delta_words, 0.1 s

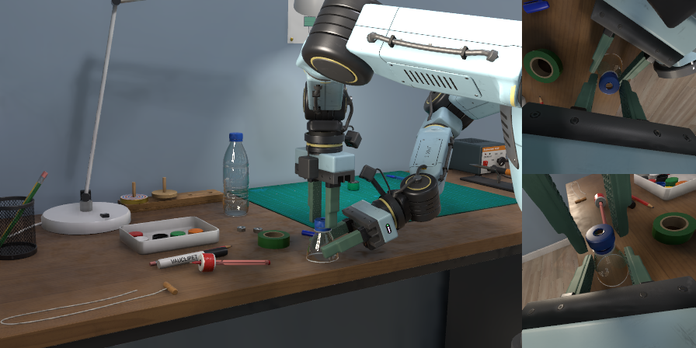R 114 356 1135, -89 37 -28, -30 0 95, 46. L 113 304 1136, 1 100 0, 54 0 -84, 35. Camera 382, 0 20 98, 100 -1 0

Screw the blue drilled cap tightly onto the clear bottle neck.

R right 0 close 5 L ccw 6 close 6
